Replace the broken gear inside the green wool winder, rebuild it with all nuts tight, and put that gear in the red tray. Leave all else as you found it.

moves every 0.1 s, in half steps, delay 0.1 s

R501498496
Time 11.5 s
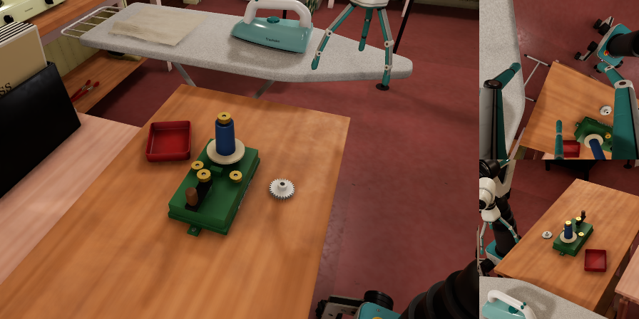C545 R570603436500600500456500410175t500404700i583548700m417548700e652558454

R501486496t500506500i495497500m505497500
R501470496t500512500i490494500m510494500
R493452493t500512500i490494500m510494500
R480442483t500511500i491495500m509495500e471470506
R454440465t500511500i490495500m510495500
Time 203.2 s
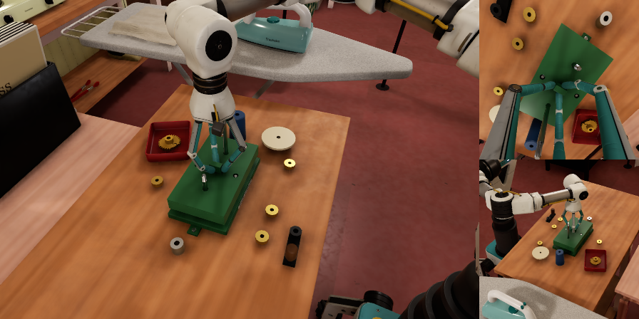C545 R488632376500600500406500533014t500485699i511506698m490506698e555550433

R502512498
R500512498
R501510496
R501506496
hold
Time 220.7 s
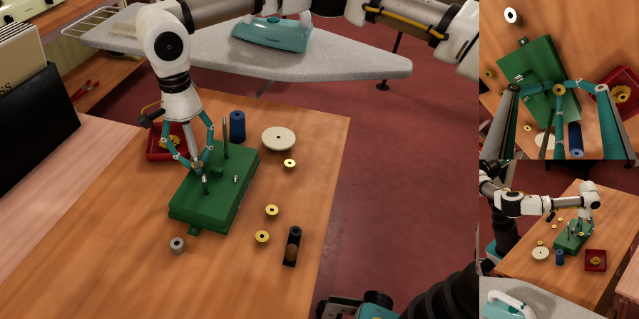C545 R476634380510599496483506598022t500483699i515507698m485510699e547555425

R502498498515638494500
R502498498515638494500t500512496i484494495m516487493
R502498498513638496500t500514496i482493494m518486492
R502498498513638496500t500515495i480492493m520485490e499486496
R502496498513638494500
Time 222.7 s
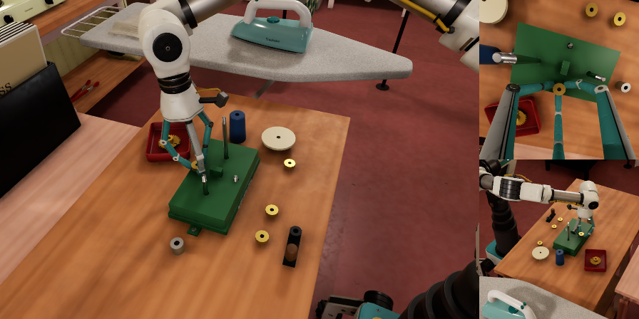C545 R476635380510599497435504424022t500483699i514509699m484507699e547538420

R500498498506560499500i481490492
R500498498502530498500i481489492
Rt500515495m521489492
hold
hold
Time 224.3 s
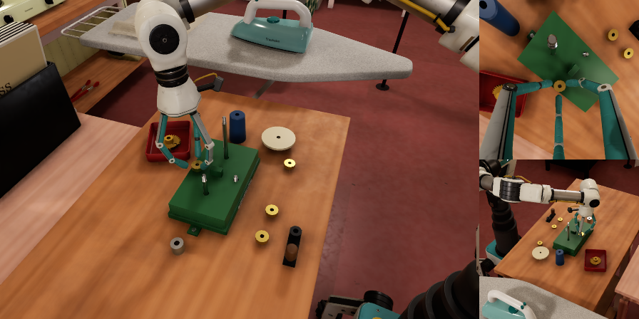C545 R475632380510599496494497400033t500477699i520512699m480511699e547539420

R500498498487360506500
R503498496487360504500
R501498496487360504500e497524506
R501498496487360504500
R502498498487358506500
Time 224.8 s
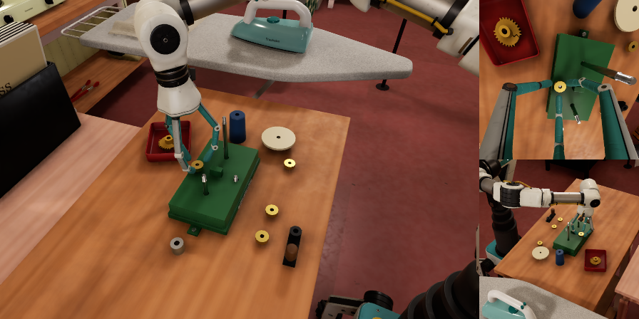C545 R475632380510599496582490443034t500477699i520512699m480511699e547545423

R500496498485358506500
R502496498485360504500e499518504
R502498498487360504500
R501498496487360506500
R501498496487360506500
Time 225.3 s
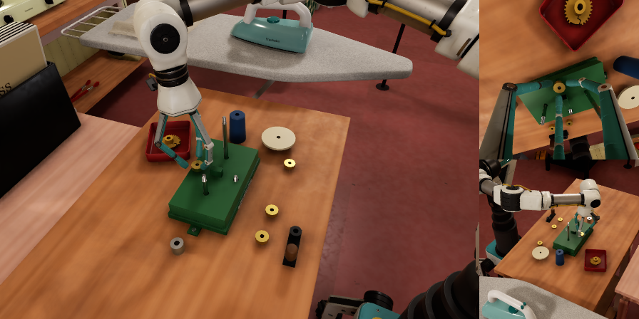C545 R475631380510599496591493542034t500477699i520512699m480511699e547548424

R500498498487360506500
R500500498487360504500
R500498498487358504500
R502498498487358504500e500514502
R503498496485360504500
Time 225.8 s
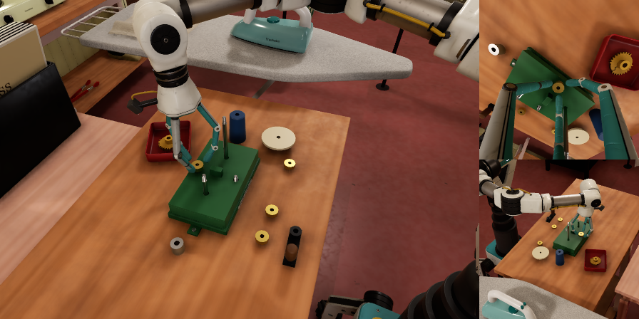C545 R475632381510599497511502599034t500477699i520512699m480511699e547552425

R503498496485360504500
R501498496485360506500
R500498498487360506500
R500498498487360506500
R500498498487360504500e500508500
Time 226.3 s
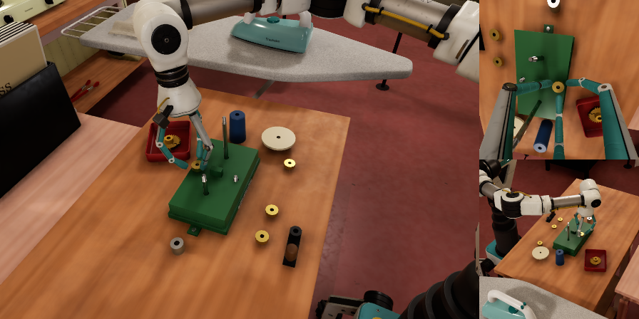C545 R475632380510599496421510561034t500477699i520512699m480511699e547555425

R500498498487364504500
R503500496490390503500
R505504497493424503500
R505512497496458501500
R505514497498480502500
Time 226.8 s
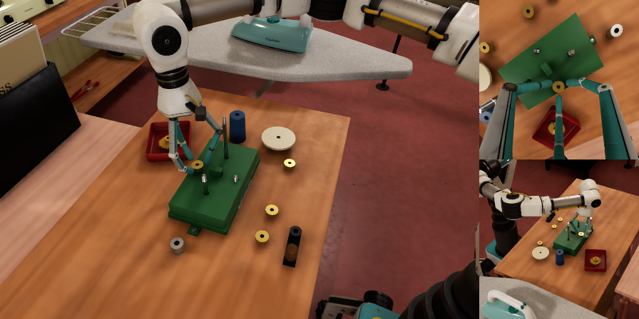C545 R475632380510599497402509484034t500477699i520512699m480511699e547557426

R505512497500492500500
hold
hold
R503498496500500500500
hold
hold
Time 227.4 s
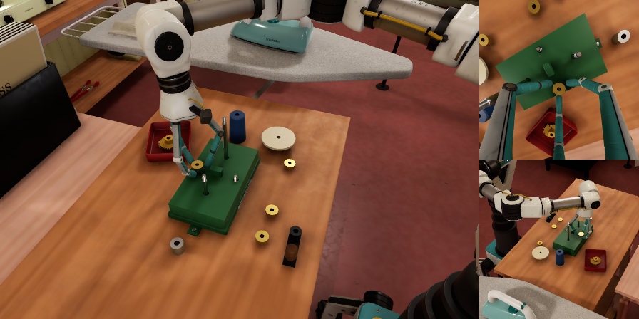C545 R476634380510599497403509478034t500477699i520512699m480511699e547558426

R500498498t500504500i496498500m504498500
R500498498500502500500t500509500
R500498498502512500500t500504501i496498500m504498500
R500498498502530498500t500499500i496498500m504498500
R500498498507564497500t500498500i496497500m504498500
R500498498511600495500t500502500i499499500m501499500
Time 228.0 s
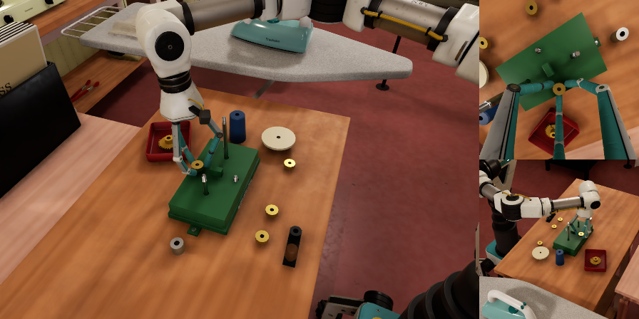C545 R476634380510599497402509484026t500481700i517510700m484510700e547558426

R502498498513624496500t500509498i491496497m508495497
R503498496515634496500t500515495i484492493m515489493e500488498
R502498498513636496500t500515495i482490493m517488493
R500496498513638496500m517488493
R500496498513638496500
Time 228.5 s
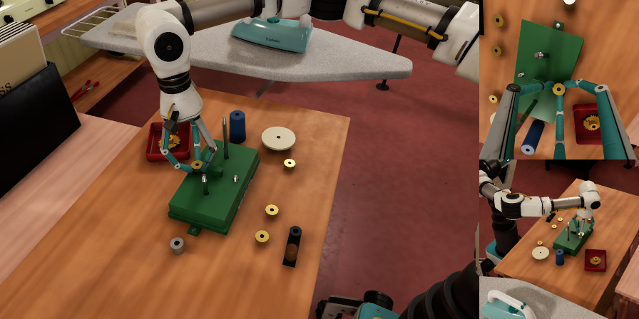C545 R476635380510599497423510563021t500483699i515508699m486511699e547556426

R500496498515638496500t500514495i483490493m517487492
R501496496515638494500t500515495i482490493e501488496
R501496496515638494500m518487492
R502496498513638494500i482489493m518486492
R502496498513638496500t500515495i481489492m519486491
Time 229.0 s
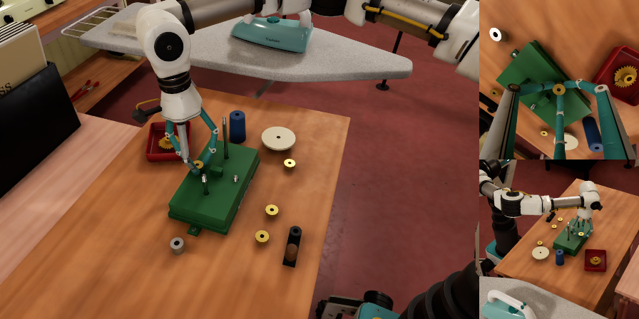C545 R476635380510599496512502599021t500483699i514508699m486511699e547554425

R502496498513638496500e499484496
R503496496515638494500
R501496496515638494500
R501496496515638494500
R503496496513638494500
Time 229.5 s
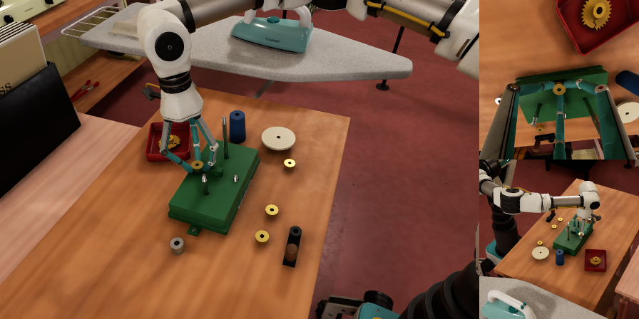C545 R476635380509599496590493543021t500484698i515509699m486511699e548550425

R503496496513638494500
R501496496513636494500e497484492
R501496496513636494500
R501496496513638494500
R503496496513638494500
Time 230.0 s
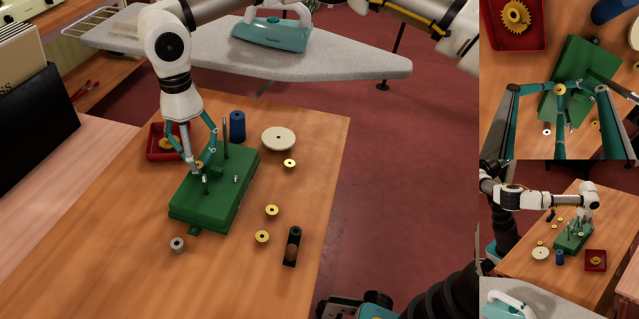C545 R476635380509600496584490447021t500484698i515509699m487511699e547547424

R502496498513638494500e497480490
R501496496513638494500
R501496496513638494500
R501496496513638494500
R501496496513638494500
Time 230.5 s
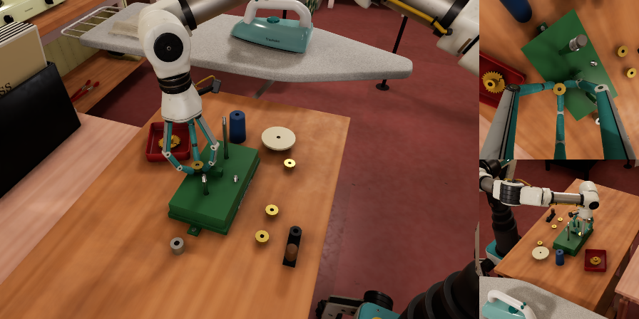C545 R476635380509599496499497400021t500484698i515508699m487511699e547542422

R500496498513634496500
R502496498513618496500i479489491m517485492
R502496498508596497500
R501496496507560497500
R502496498502530498500
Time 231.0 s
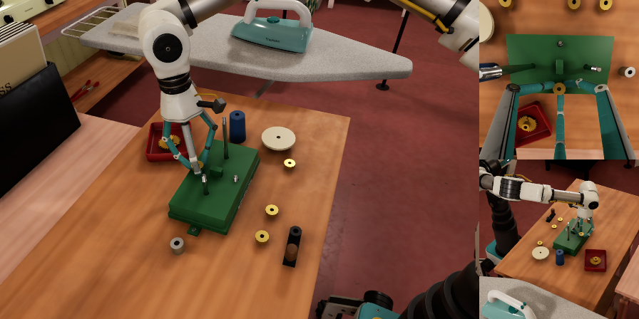C545 R476635380509599497421506439021t500483699i515508699m488511698e547538419

hold
hold
hold
hold
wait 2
R503494496i479490491m516484492
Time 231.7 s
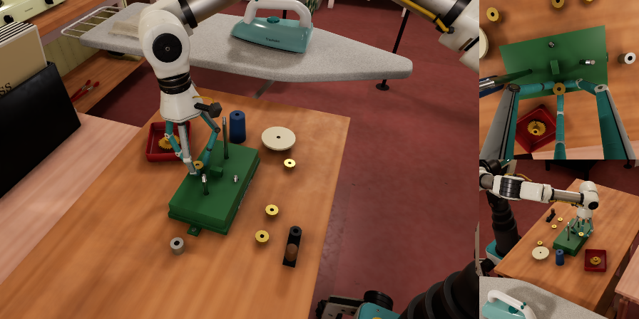C545 R476635380510599496414507450021t500483699i515508699m487511698e547537419

hold
hold
R502492498t500508498i490494496m509492497
R500488498500498500500t500499500i501499500m501500500
R498480500500490500500i501500500m500501500
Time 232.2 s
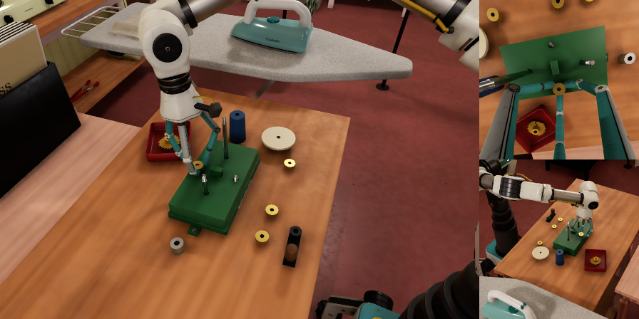C545 R476635380510599497414507450022t500483699i515509699m486510699e547537419

R496474499498474502500t500498500i502500500m500501500
R498480500493438503500t500499500i502500500m499501500e498504502
R498490500490400503500t500496500i504502500m496502500
R500496498487374504500m495501500
R500498498487364504500t500497500m495500500
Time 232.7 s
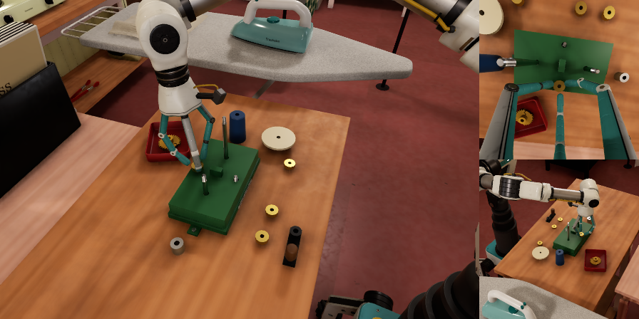C545 R475631380510599496439503420029t500479699i519510699m484512699e548537420

R502498498487362506500i501501500
R502498498487360506500
R501498496487360506500
R501498496487360504500t500499500
R500498498487360504500t500499501e495524503
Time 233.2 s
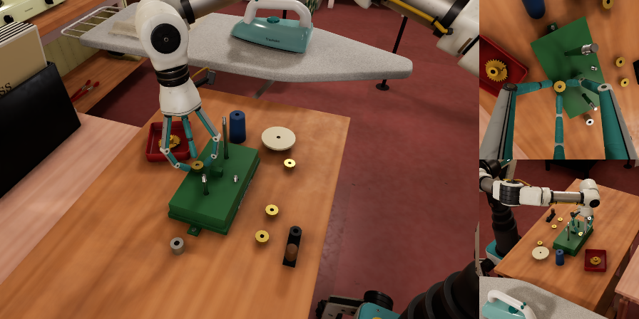C545 R475631380509599496535493407034t500477699i520512699m480512699e548543422

R502498498487360506500
R502498498487360506500
R502498498487360506500
R500498498487360504500
R500498498487360504500e498516502
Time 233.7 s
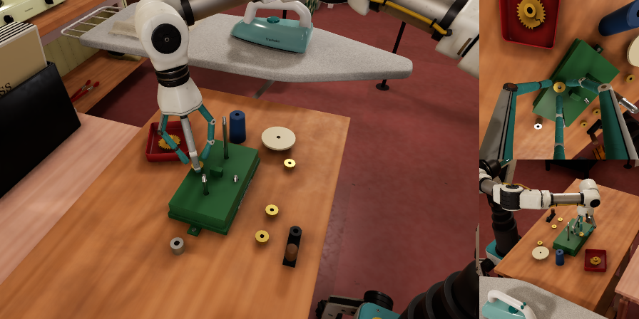C545 R475631381510599496598490482035t500476700i520512699m480512699e547547424

R501498496485360506500
R501496496485360506500
R501498496487360506500
R500498498487360504500
R500498498487358506500
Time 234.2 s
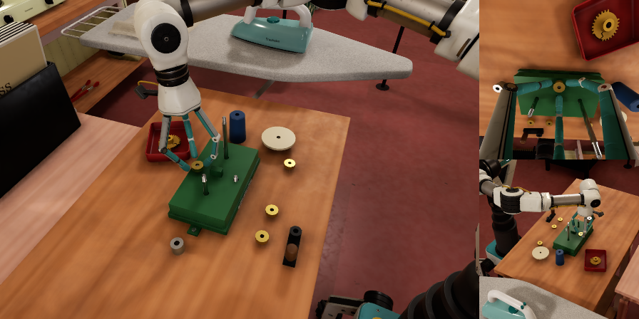C545 R475632380510599496566496575035t500476700i520512699m480512699e547550425

R502496498487360504500
R502498498487360506500e498512502
R503498496487360504500
R501498496485360504500
R501496496485360504500
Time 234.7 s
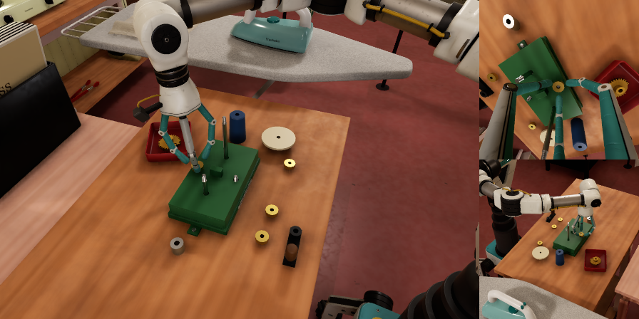C545 R475631380510599497470506595035t500476700i520512699m480512699e547553425

R500498498485360504500
R500498498487360506500
R502498498487360506500
R502498498487364506500e500508502
R502502498489390505500
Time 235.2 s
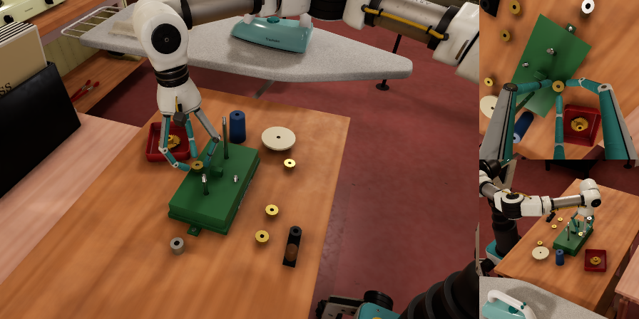C545 R475631380510599496403510524035t500476700i520512699m480512699e547557426

R503508496493424503500
R505512497496458501500
R507514495498480500500
R505510497500492500500
hold
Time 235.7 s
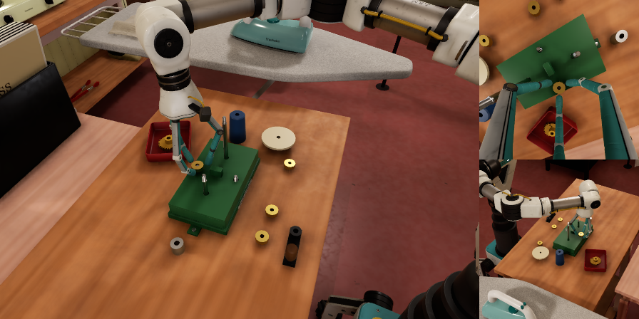C545 R476634380510599496403509478035t500476700i520512699m480512699e547558426

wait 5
R501498496
hold
hold
Rt500506500i496498500m504497500
R500498498500502500500m508495500
R500498498502512500500t500506500i496498500m503498501
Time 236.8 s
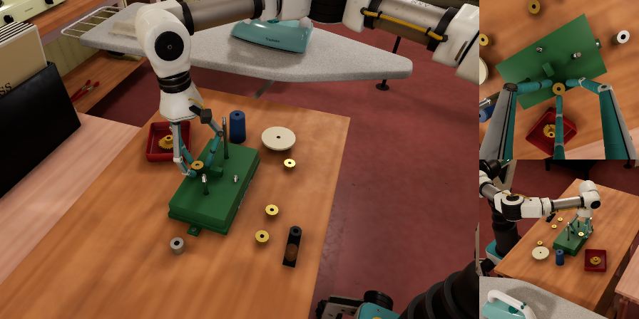C545 R476634380510599497403509478033t500477700i520511699m480512699e547558426

R500498498502528498500t500501499i496498500
R502498498507558497500i496498500m499501500
R500498498508586497500t500503499i499499499m503498499
R500498498510606497500t500516496i484491494m518489493
R500498498510612497500t500523492i474486488m528483488
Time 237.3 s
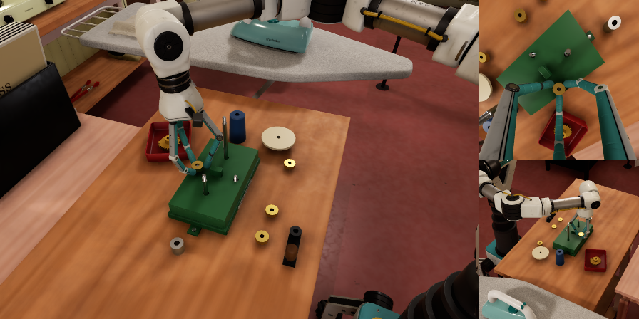C545 R476634380510599497401510506025t500481699i516508700m483510700e547558426

R500498498511614495500t500525490i469485486m531482485
R500498498511616495500t500527489i465484484m534479483e497488495
R500498498513616496500t500530488i461483481m537476480
R500496498513612496500t500533486i458481478m541473476
R500496498510594497500t500534484i456480476m543471474
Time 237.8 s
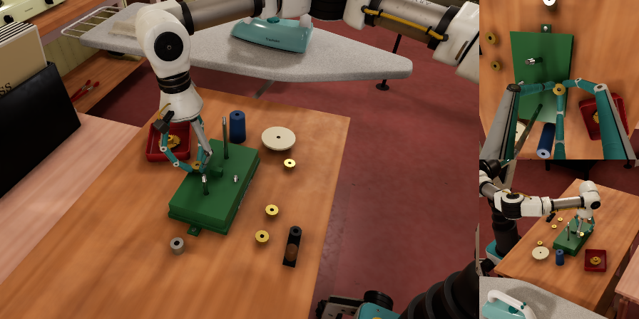C545 R476634380510599496438509578020t500485698i515505698m486510699e547556426

R500498500507572497500
R502496500504556499500t500534485i456481477
R502496500504550499500m543470473
R502496500506548499500i455482476
R502496500507548497500
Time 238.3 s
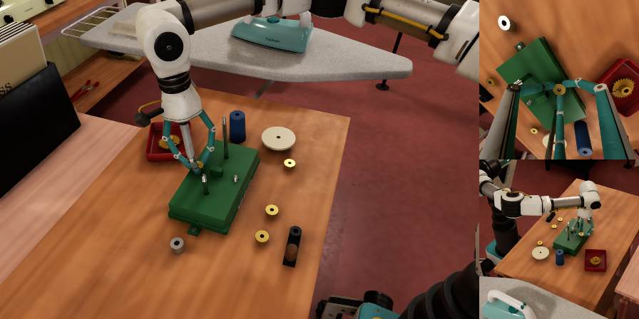C545 R476635380509599496488505599019t500485698i515505698m486511699e547555426

R502496498505546497500
R502496500505546497500i455483477m543469473
R502496500505546497500
R502496498507548497500
R502496498507548497500
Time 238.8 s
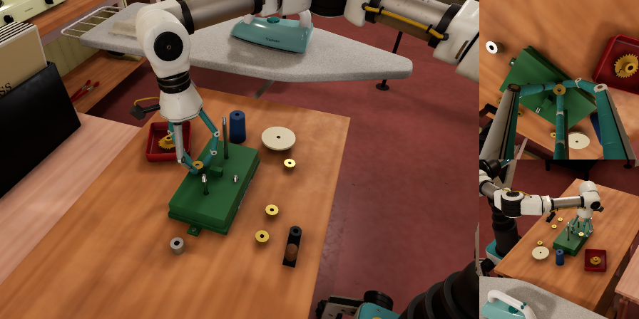C545 R476635380510599496522502597019t500486698i514506698m486510699e547554425

R504496499506548499500
R504496499504546499500t500533486i454484477
R504496499504546499500e498492498
R504496499505548497500m543468472
R504496499505546497500
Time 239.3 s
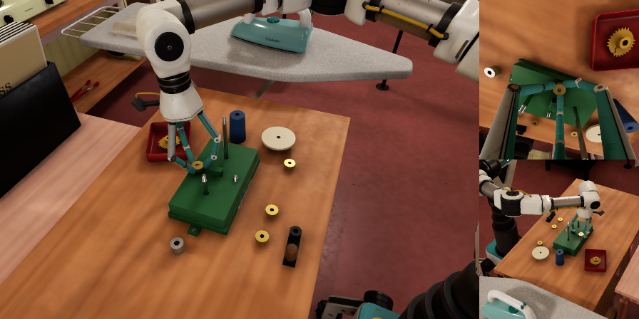C545 R476635380509600496554498584019t500486698i514506698m486511700e547553426

R504496499505538497500
R504496499503528496500t500532486i453486477m542466472
R504496499502520498500
R502498498500496500500i452488477m541465472
hold
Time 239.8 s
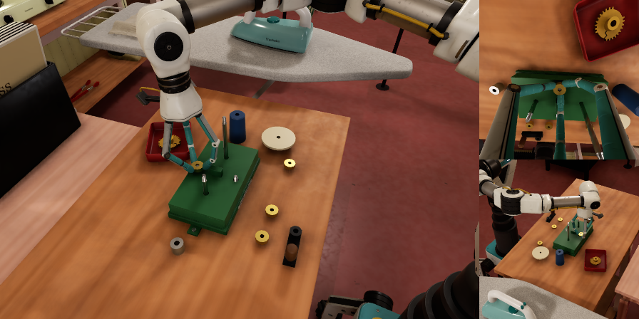C545 R476635380509599496574496567019t500486697i515505698m487512699e547552425

Ri451489476m541464471
Rm541465472
hold
Rt500521492i470488487m529477484
R503496496500498500500t500505498i492498498m507494497
R502494498t500499500i500501500m499500500
